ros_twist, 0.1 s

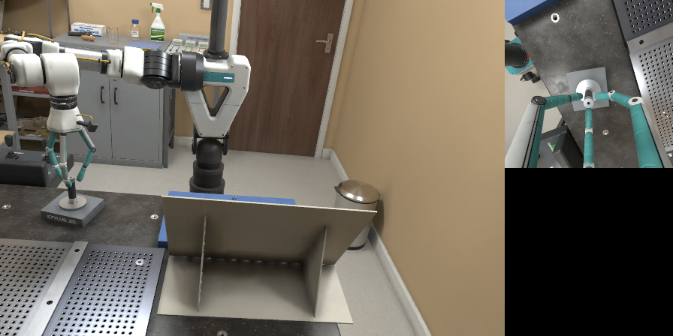R 439 -406 108, 0 0 -100, 52 -85 0, 29, tips 0 -21 200, 18 10 200, -18 10 199. Base. Camera 1461 -139 680, -87 19 -45, 15 98 11

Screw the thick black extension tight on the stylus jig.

twist: {linear: {x: 0.000, y: 0.000, z: 0.000}, angular: {x: 0.00, y: 0.00, z: 2.05}}
gripper: {position: 0.028}
thumb: {thumb_x: 0.000, thumb_y: 0.000, thumb_z: 0.000}
index: {index_x: 0.000, index_y: 0.000, index_z: 0.000}
middle: {middle_x: 0.000, middle_y: 0.000, middle_z: 0.000}
cmd_vel: {linear: {x: 0.000, y: 0.000}, angular: {z: 0.00}}
